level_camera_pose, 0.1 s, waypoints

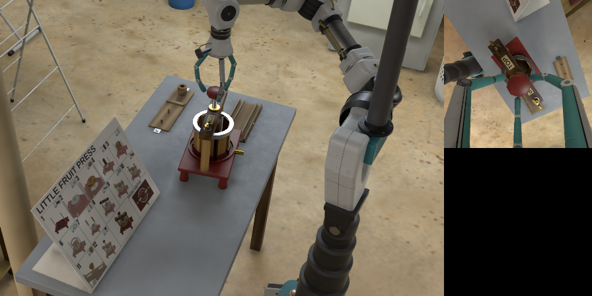R 57 1081 1499, 0 100 0, -22 0 98, 64, tips 0 -38 199, 33 19 199, -34 19 199. Base. Camera 1378, 5 66 75, 100 -7 0
R514770625500600500478500598064t500500500i500500500m500500500 B500500500

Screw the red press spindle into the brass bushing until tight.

R514770625500600501410500543064
